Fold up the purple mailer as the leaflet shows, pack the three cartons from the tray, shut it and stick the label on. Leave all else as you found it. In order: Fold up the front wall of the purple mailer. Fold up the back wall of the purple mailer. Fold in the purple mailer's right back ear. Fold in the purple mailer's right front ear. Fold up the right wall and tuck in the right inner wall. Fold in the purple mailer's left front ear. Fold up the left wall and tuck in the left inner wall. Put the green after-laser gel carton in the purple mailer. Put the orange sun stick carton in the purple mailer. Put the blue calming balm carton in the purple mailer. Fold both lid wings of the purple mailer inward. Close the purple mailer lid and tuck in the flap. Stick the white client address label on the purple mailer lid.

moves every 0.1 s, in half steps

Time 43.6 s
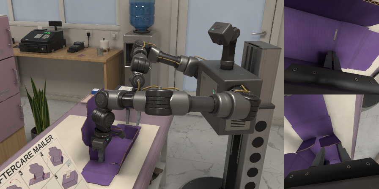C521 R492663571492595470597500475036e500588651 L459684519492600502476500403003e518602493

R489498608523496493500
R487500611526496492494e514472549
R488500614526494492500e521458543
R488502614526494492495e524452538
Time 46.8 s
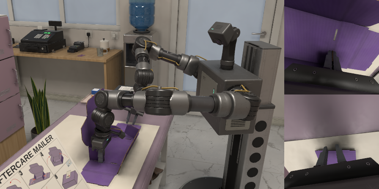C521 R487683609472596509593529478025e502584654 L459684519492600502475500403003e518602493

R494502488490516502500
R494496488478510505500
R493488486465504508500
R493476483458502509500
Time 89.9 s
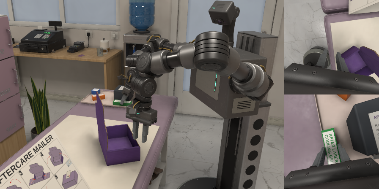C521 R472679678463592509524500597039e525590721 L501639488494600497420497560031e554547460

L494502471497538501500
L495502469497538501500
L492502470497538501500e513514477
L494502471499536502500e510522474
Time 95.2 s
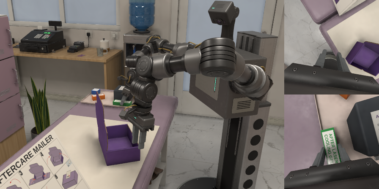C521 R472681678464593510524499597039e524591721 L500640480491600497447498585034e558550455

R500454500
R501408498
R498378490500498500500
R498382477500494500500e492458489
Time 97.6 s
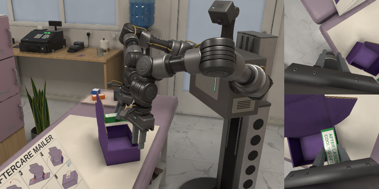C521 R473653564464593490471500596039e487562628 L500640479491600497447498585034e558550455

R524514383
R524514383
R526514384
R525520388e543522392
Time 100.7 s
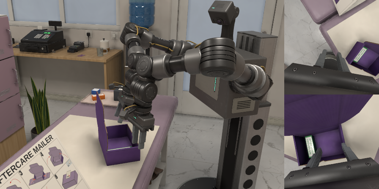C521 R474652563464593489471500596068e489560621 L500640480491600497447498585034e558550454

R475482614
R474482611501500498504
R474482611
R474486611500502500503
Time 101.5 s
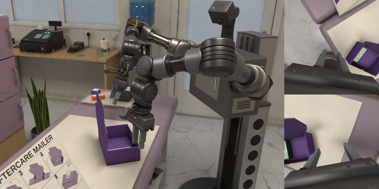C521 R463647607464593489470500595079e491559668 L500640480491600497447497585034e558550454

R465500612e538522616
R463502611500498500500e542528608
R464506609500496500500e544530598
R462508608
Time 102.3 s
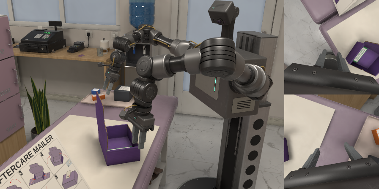C521 R449650650465593487465500594079e509572705 L500640480491600497447498585034e558550454

R460510607502496501500
R460512607500496500500
R460512607500496500500
R461512610500496500500
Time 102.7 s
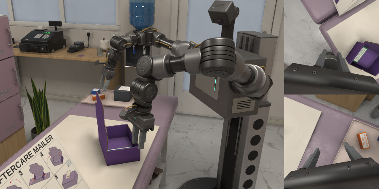C521 R441652672466593486462500593079e515577712 L500640480491600497447498585034e558550454

R462510608501496503500
R462510608501496503500
R462512608502496501500
R460512607500496500500
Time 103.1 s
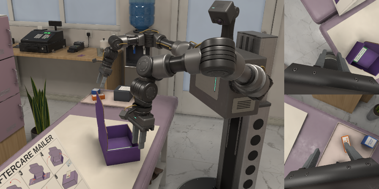C521 R433654693466593485459500591079e517580715 L500640480491600497447498585034e558550454

R459510605500496500500
R469508585
R483502545
R496500514502500501500
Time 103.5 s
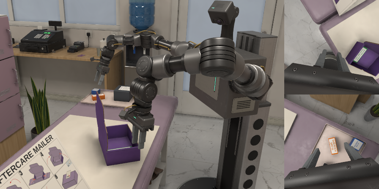C521 R428656707466593484458501591079e513581711 L499640480491600497447498585034e558550454

hold
hold
hold
hold
R501544498500500500479
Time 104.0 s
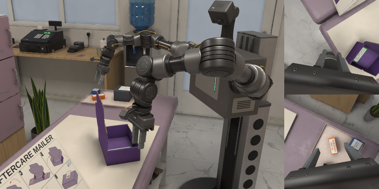C521 R428656707466593484458500591079e513581711 L500640480491600497447498585034e558550454

R503586499500500500471
R504606502
R501590503
R502572501
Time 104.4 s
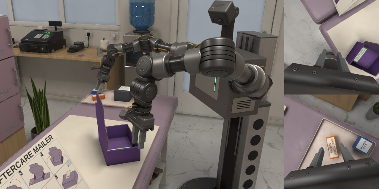C521 R428673707466593484458500591050e512589711 L499640480491600497447498585034e558550454

R503556499
R501532498
hold
R500502500
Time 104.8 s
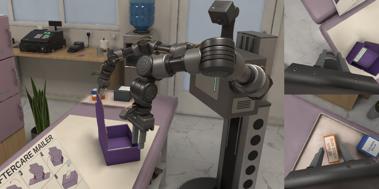C521 R429680707466593484458500591050e511592710 L500640480491600497447498585034e558550454

R502500501500502500477
hold
hold
hold
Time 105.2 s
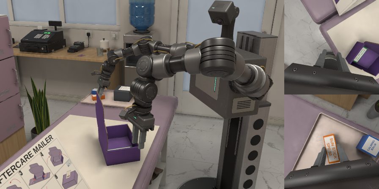C521 R429680707466593485459500591033e511592710 L500640480491600497447498585034e558550454

hold
hold
R501500498500500500493
R501500498500500500504
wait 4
R500454500
R500408500
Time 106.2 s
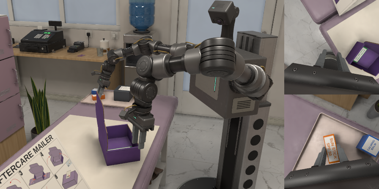C521 R429678707466593485459500591033e511591710 L499640480491600497447498585034e558550455

R502378492
R510384478
R518406449
R527434420500502500500
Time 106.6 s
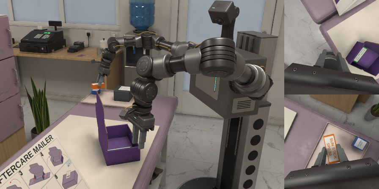C521 R430657703465593485459500591033e515583713 L500640480491600497447498585034e558550455

R535462399500504500500
R541480391500504500500
R541488385500504500500
R541492385498504499500e488486488
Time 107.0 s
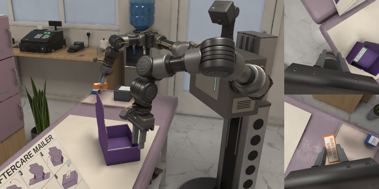C521 R437651682465593486462499592033e518581715 L500640480491600497447498585034e558550455

R541494385499504497500
R541494386498504499500
R541492385500504500500
R541492386500504500500
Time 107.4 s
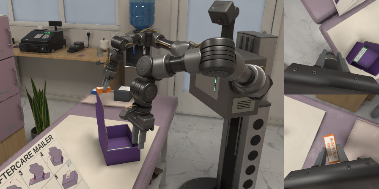C521 R445650660464593487465499594033e513578710 L500640480491600497447498585034e558550455

R541492386498504499500e456472448
R541494386498504499500
R541494386500504500500
R541494386500504500500
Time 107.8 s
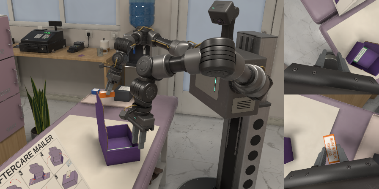C521 R453649637464593488467499595033e504573699 L500640480491600497447498585034e558550455

R539494386
R537496385499504497500e450468401
R535498384e453468389
R534500386500502500500
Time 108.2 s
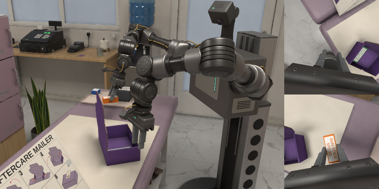C521 R460648615464593489470500595033e493567679 L500640480491600497447498585034e558550455

R533504385500502500500
R529508383e473470370
R525512381e482470365
R524512385e489484369
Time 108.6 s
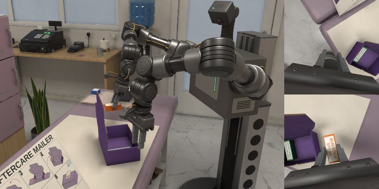C521 R466650592464593490471500596033e487562654 L499640480491600497447498585034e558550455

R524514385e492502377
R521516386e499510380
R520518383
R520516383
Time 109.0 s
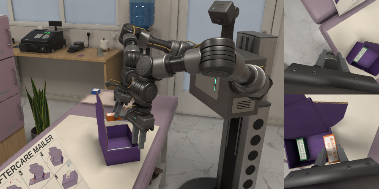C521 R470653569465593490471500596033e487563630 L500640480491600497447498585034e558550455

R520516383499500502500
R520524388
R514550409
R507578435
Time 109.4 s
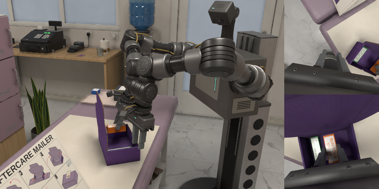C521 R474659547464593490471499596033e490569609 L500640479491600497447498585034e558550455

R498596466
R494594488
R496574500
R498550504
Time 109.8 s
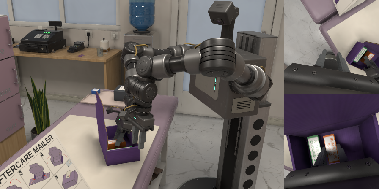C521 R473676542464593490471500596033e490583602 L499640480491600497447498585034e558550455

R501524503
hold
R499500502
hold
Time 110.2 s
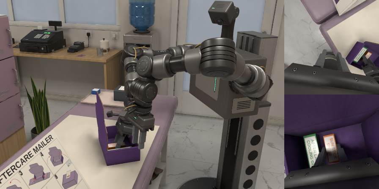C521 R473679543464593489471500596033e490585602 L500640480491600497447498585034e558550455

hold
hold
R500500500500500500511
hold
hold
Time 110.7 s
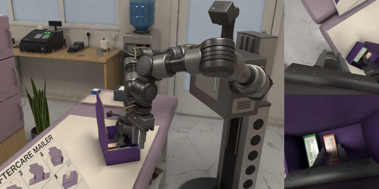C521 R473679543464593489471500596043e490585602 L500640480491600497447498585034e558550455

hold
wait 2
R500492500
R505454503
R510414507500500500503
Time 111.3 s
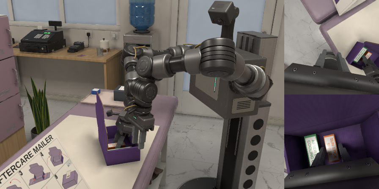C521 R473677543464593489471500596044e490583603 L499640479491600497447498585034e558550455

R511392519
R507396537500500500509
R495422566e494426564
R485448592501500498509e492432582
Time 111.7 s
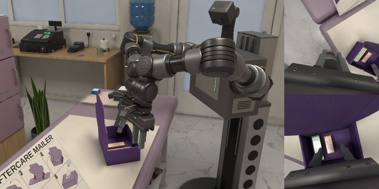C521 R475657549463592489471500596055e489568611 L500640479491600497447497585034e558550455

R481468610e489450599
R479474614500502500508e488468609
R480478612
R478478611500500500508
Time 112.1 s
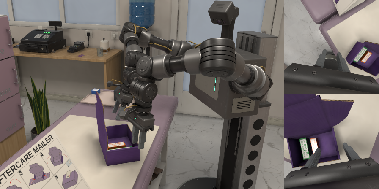C521 R471651571463592489471500596072e487561632 L500640480491600497447498585034e558550455

R478480611
R475482612501500498506
R475484614503504499500e514494615
R473486613503504499504e521496614
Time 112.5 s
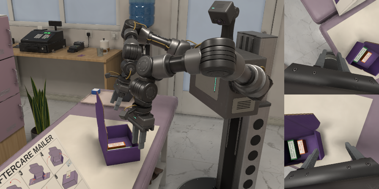C521 R466648593464593489472500596086e489560656 L500640480491600497447498585034e558550454

R471488612500506500500e526502612
R471494612500508500500e530512609
R468498613500510500500e533516602
R466502614502512501500
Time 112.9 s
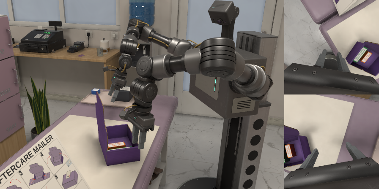C521 R460646616464593491476500597090e494561678 L500640480491600497447498585034e558550454

R463504611500514500500
R463506611500514500503
R463508611500514500500
R461508610502514501500e540522565
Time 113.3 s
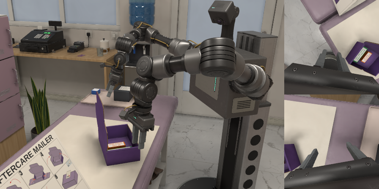C521 R453647638463593494485500599093e502567695 L500640480491600497447498585034e558550454

R460508612502516501500e538520556
R461508610502516501500e536522550
R463510611500516500500e535526548
R462510613500516500500e533524542
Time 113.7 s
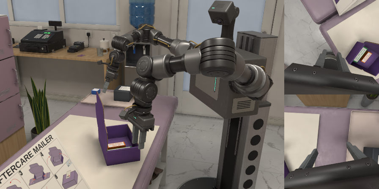C521 R446649659463593498496500600093e510571705 L500640480491600497447498585034e558550454

R462508613500516500500e528520533
R461508610502514501500e524526529
R461508610502514501500e517532524
R460510612502516501500e514524518
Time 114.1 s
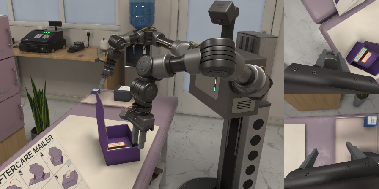C521 R438651681463593502505500600093e514577711 L500640480491600497447498585034e558550454

R462510613502516501500e508516511
R463508611502516501500e503510504
R461508610500516500500e494510495
R459508609499516502500e484512488
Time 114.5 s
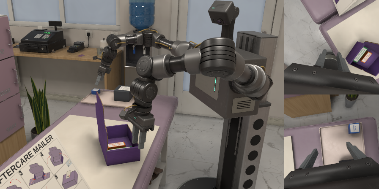C521 R431653704464593506516500599093e515579712 L500640480491600497447498585034e558550454

R461510610502516501500e476514480
R462508608502514501500
R465508596502514501500
R467506588502512501500
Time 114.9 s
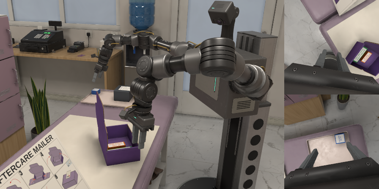C521 R424655725464593509526500597093e508582706 L500640480491600497447498585034e558550455

R474504569502510501500
R482500538
hold
hold
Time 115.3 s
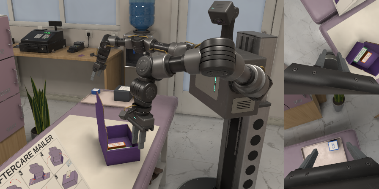C521 R420656734465593511530500595093e500585698 L499640480491600497447498585034e558550455

hold
hold
hold
R498500499
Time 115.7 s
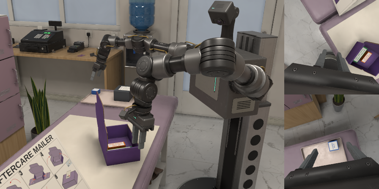C521 R420656734465593512530500595093e500585698 L500640480491600497447498585034e558550455

R498500499
R499500497
hold
hold
hold
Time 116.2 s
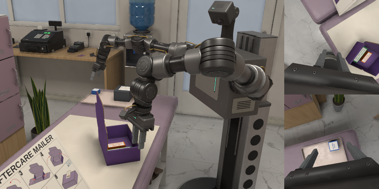C521 R420656734465593512530500595093e500585697 L500640480491600497447498585034e558550455

R502544501499500502479
R504586502499500502471
R505606504
R501590503
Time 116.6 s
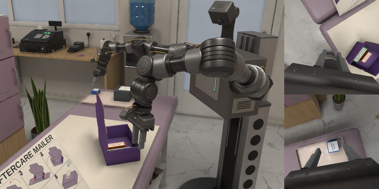C521 R420669734464593511530500595065e501592699 L500640480491600497447498585034e558550454

R502572501
R503554499
R502532501
R500514500
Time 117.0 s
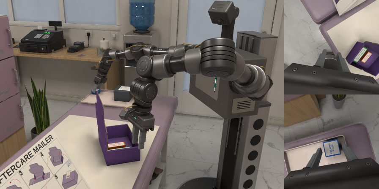C521 R421680734464593511530500595064e500600697 L500640480491600497447498585034e558550455

hold
R500498500500500500477
R500498500
hold
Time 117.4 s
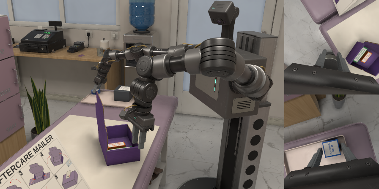C521 R421680734464593511530500595053e500600697 L500640480491600497447498585034e558550455

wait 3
R500500500500500500492
hold
hold
R500454500
R501408498
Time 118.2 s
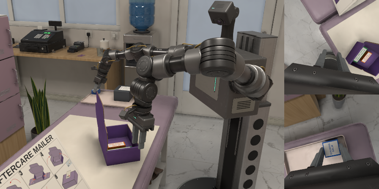C521 R420678734464593511530500595047e500599697 L499640480491600497447498585034e558550455

R504380491
R510382478500498500500
R518408449501492498500
R530436419499488497500
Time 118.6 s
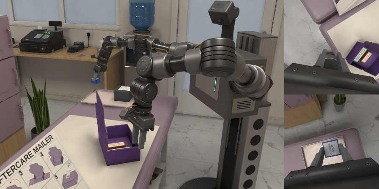C521 R422656730463592511528500596047e506584704 L500640479491600497447498585034e558550455

R537466398498486499500e553472552
R540484388500486500500e545486541
R541494382500484500500e533494529
R541496382498484499500e519496516
